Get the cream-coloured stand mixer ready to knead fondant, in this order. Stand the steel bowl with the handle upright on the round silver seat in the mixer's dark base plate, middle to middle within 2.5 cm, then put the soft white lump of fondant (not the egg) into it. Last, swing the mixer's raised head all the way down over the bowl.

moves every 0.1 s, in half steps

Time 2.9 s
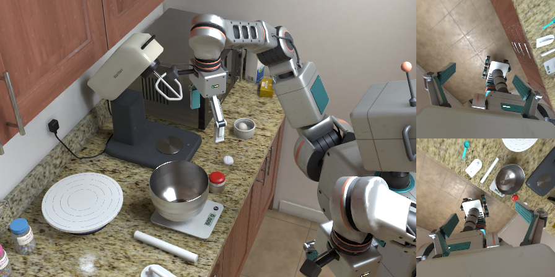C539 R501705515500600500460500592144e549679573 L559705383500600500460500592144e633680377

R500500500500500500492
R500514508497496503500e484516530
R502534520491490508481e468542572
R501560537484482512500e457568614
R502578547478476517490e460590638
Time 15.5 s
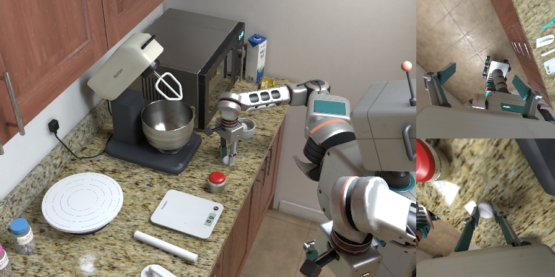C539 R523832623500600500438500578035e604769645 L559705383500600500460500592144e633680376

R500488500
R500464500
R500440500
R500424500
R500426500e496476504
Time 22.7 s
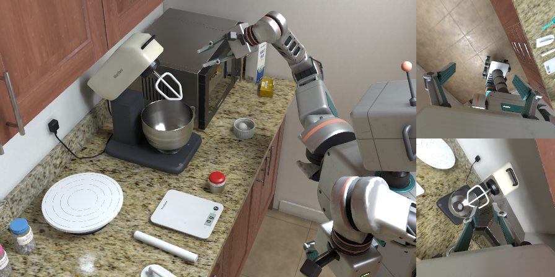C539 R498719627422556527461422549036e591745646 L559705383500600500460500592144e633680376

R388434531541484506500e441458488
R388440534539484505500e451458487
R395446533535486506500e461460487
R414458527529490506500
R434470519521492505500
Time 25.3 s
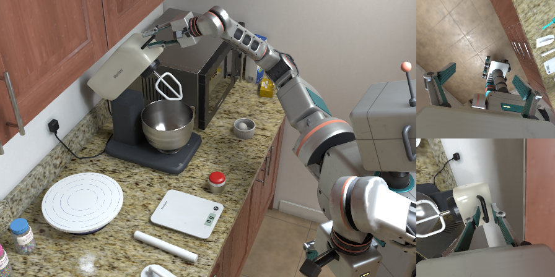C539 R452713642416543533460410516030e567740641 L559705383500600500460500592144e633680377

hold
hold
hold
R504500499
R523512490500498497500
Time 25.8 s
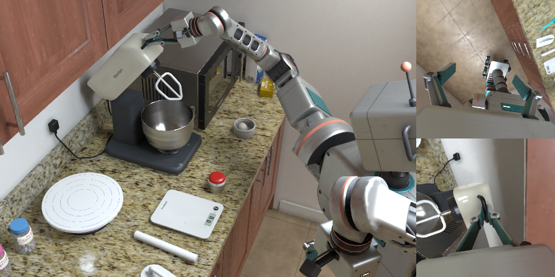C539 R453713642416543533460410517010e567740641 L559705383500600500460500592144e633680377

R549532480499498493500
R577554471496498487500
R590572465495500483500
R590584465495500483500
R585592466495500480500
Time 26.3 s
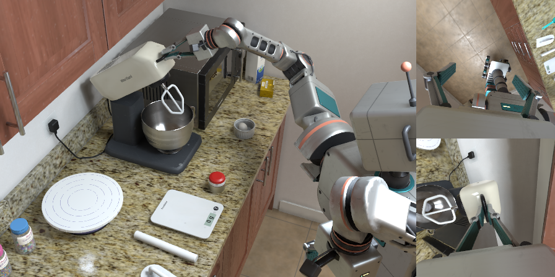C539 R468726636419550532454413519010e583740644 L559705383500600500460500592144e633680377

R578600470494500481500
R571604474494500481500
R561604478492500483500
R552600480492500483500
R542592484492500485500
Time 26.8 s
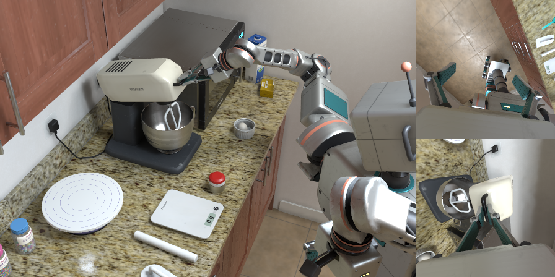C539 R482748630425560529444420521010e599743645 L559705383500600500460500592144e633680377

R535584488494500487500e530522500
R526572490493500490500e521520500
R519560494495502491500
R514548495
R510538496
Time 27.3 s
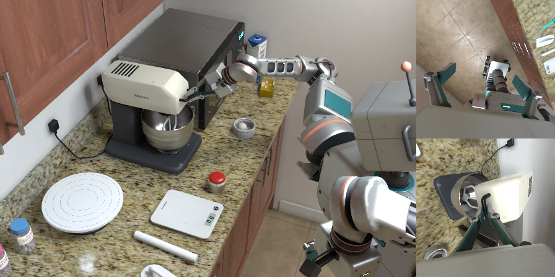C539 R487763628429565528439424523010e605747645 L559705383500600500460500592144e633680377

R509530498
R506524497
R504514499496500498500
R504512499
hold
hold
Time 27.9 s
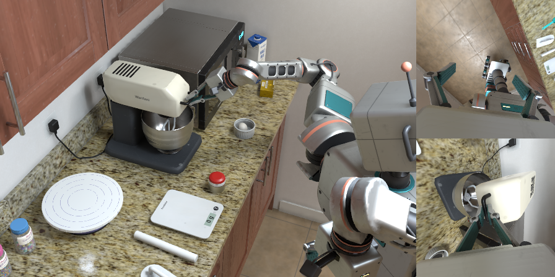C539 R488765628429564529440423522010e607748645 L559705383500600500460500592144e633680377

R504508499495502494510
R506502497495502494512
R520486493
R536464486495500497526
R555438480497500500500
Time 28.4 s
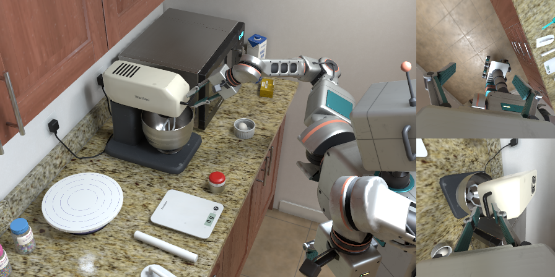C539 R492762627430566527438425524039e608747645 L559705383500600500460500592144e633680377

R568428474500500500522
R574426471
R571430474500500500513
R558442478
R542456484
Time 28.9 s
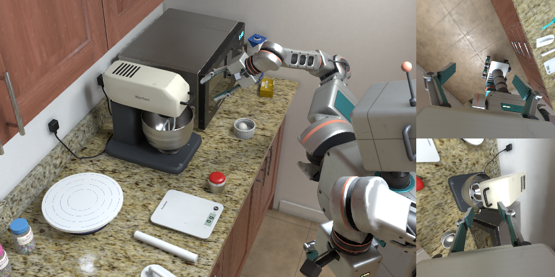C539 R507747621430566527438425524065e616743642 L559705383500600500460500592144e633680377

R523474490
R510488496
hold
hold
hold
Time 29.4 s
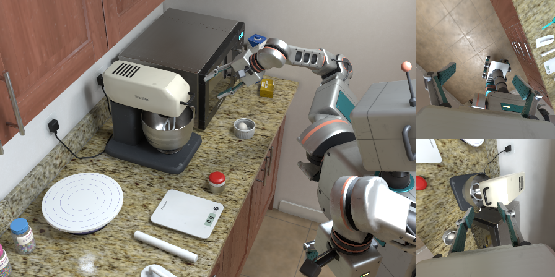C539 R509745620430566527438425524065e617741642 L559705383500600500460500592144e633680377

hold
hold
hold
hold
hold
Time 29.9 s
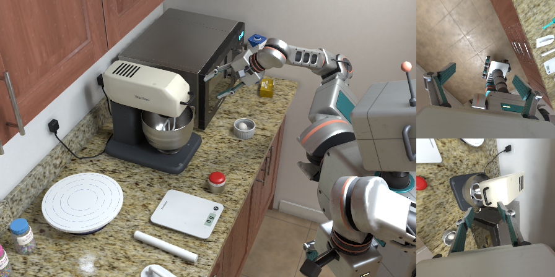C539 R509745620430566527438425524065e617741642 L559705383500600500460500592144e633680377

done
